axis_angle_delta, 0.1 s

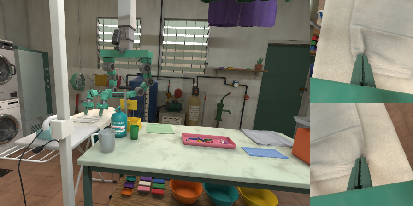R 424 -246 44, 48 3 -88, 7 -100 0, 2. L 414 -79 45, 48 3 -88, 7 -100 0, 2. Base. Camera 1672 817 488, -95 -25 -18, -27 96 5

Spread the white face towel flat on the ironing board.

right position: -0.5 -0.3 0.0; rotation: 0.11 -0.01 -0.99 1.8; gripper: 0.5
left position: 0.0 -0.2 0.0; rotation: 0.00 0.01 -1.00 1.8; gripper: 0.0
base: 0.0 0.0 0.0
